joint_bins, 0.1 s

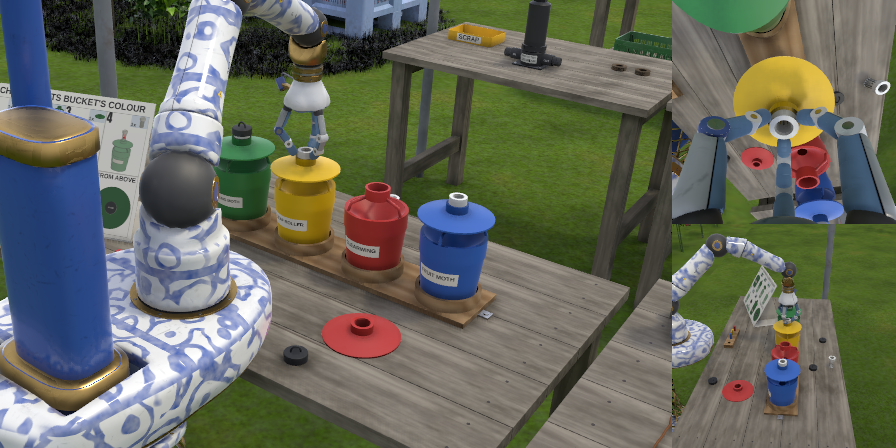R joints -31 42 -21 77 15 64 55, 583 168 226, 0 -1 -100, 69 -73 1, 34, tips 0 -26 145, 22 13 145, -22 12 146. Torso joints 582. Base. Camera -744 -824 875, 74 51 -44, 58 -81 4

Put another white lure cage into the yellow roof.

128 128 128 128 128 128 128 83 128 128 128 128 128 128 128 128 128 128 128 128 128
